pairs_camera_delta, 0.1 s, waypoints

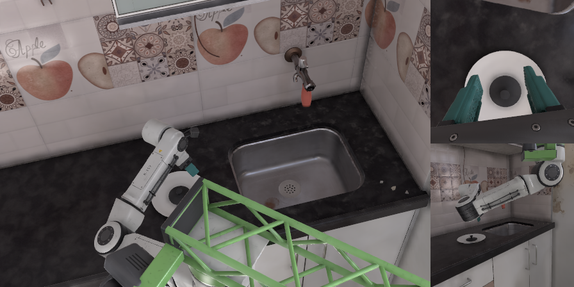R -89 73 1751, 36 46 81, 57 58 -59, 58. Camera 2326, -7 -65 -75

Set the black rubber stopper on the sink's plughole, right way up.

position x=-39 y=+30 z=+4 rotation rx=-1.4 ry=-1.6 rz=+3.1
